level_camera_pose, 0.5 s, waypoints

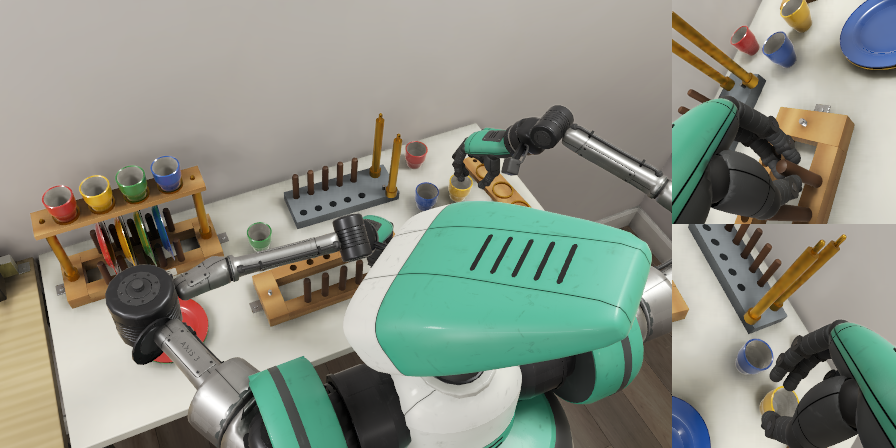R 290 959 846, 0 100 1, -80 0 60, 26, tips 15 26 124, 24 67 125, 6 67 125, -10 40 66, -22 39 59. L 94 1016 687, 1 100 0, -37 0 -93, 4, tips 15 -38 124, 24 -59 125, 6 -54 125, -10 -43 56, -22 -41 51. Base. Camera 1946, 1 80 60, 100 -2 0
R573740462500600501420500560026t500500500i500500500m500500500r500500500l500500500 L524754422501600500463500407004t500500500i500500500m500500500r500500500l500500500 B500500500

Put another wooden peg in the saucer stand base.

Rr500500499 L523747422501600499463499407010t500504500i500497500m500497500
